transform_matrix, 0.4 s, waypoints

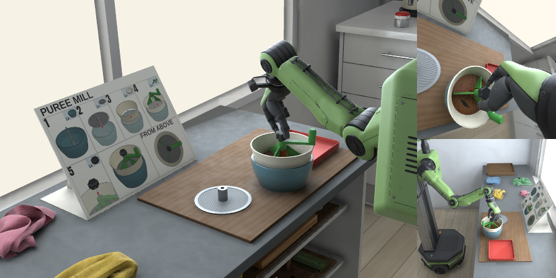R 585 -413 153, -33 -6 -94, 80 -55 -24, 26, tips 15 18 125, 15 75 125, 6 43 73, -10 40 65. Base. Camera -189 808 764, 59 -70 -40, -78 -62 -5
matrix: 0.503 0.800 -0.327 0.585 0.833 -0.549 -0.061 -0.413 -0.229 -0.242 -0.943 0.153; gripper: 0.026; thumb: 0.015 0.018 0.125; index: 0.015 0.075 0.125; middle: 0.006 0.043 0.073; ring: -0.010 0.040 0.065
base: 0.000 0.000 0.000

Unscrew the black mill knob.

matrix: 0.973 0.228 -0.033 0.584 0.230 -0.945 0.233 -0.415 0.022 -0.235 -0.972 0.154; thumb: 0.016 0.018 0.125; index: 0.015 0.076 0.125; middle: 0.006 0.044 0.074
